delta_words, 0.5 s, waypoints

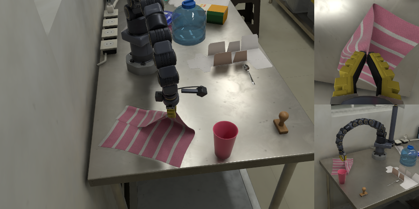R 0 657 681, 4 97 25, -13 25 -96, 0. Camera 791, -5 68 74, 100 7 0

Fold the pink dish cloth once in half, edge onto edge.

R right 0
